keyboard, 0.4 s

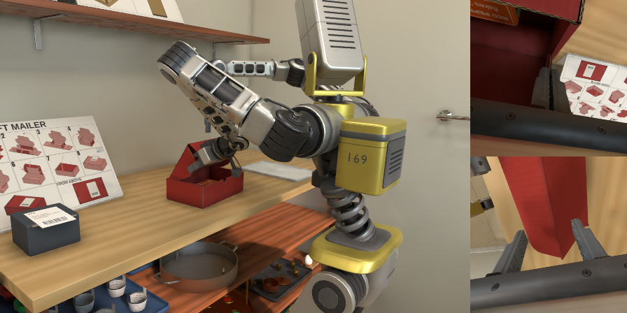R -59 183 1256, 1 100 0, -84 1 54, 63. L -127 291 1133, -69 57 45, -55 0 -83, 2. Base. Camera 1274, 1 21 98, 100 -3 0

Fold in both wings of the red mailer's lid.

R> a1 s2 L> x2
